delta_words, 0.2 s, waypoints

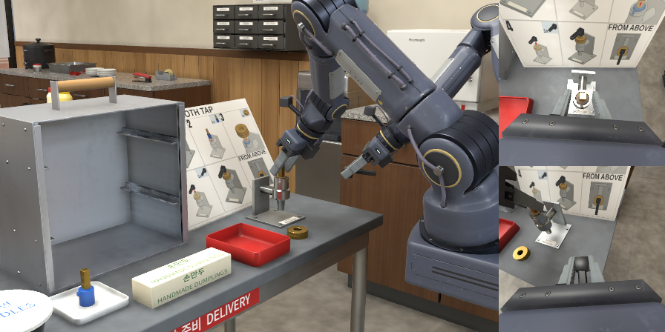R 252 378 1461, -70 68 22, 30 0 95, 23. L 78 350 1396, -45 80 40, 67 0 74, 40. Base. Camera 486, 0 24 97, 100 0 0

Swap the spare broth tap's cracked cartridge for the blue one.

R right 0 close 23 L left 2 down 2 away 1 tipaway 0 B500500500
